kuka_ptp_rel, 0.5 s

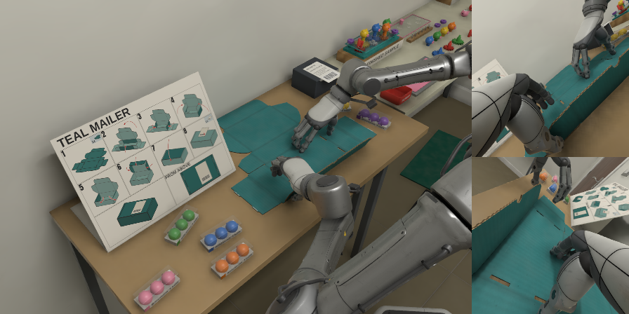R joints 43 36 -62 93 68 -47 -31, 618 -59 14, 13 1 -99, 13 99 3, 104, tips 8 -13 132, 23 111 135, 5 111 134, -11 113 131. L joints 16 50 -65 115 -29 -49 83, 524 158 48, 39 -11 -91, -87 26 -41, 61, tips 12 -12 134, 25 -89 136, 6 -89 135, -11 -91 131. Torso joints 805. Base. Camera -4 819 916, 55 -49 -68, -66 -75 0

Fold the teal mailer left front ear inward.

R: PTP_REL {A1 0.01, A2 0.07, A3 0.02, A4 0.14, A5 -0.04, A6 -0.04, A7 0.10}
L: PTP_REL {A1 8.35, A2 -4.27, A3 -1.04, A4 -4.15, A5 7.42, A6 -2.01, A7 -2.68}
L: GRIP(61.1)
